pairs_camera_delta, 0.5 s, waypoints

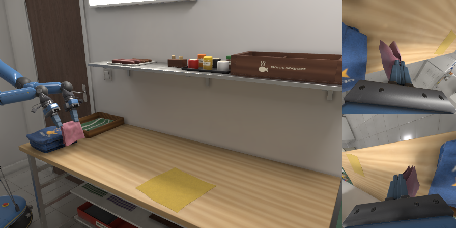R -652 65 1618, 47 88 0, -70 37 60, 2. L -587 39 1710, 33 92 -19, 69 -37 -62, 3. Base. Camera 724, -2 -95 -30

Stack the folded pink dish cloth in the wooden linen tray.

R: position x=+0 y=+2 z=-3 rotation rx=+0.3 ry=+0.0 rz=+0.0 grip=-1 | L: position x=+0 y=+2 z=-3 rotation rx=+0.3 ry=+0.1 rz=+0.0 grip=-3 | base forward=+18 left=+53 turn_left=+0.0
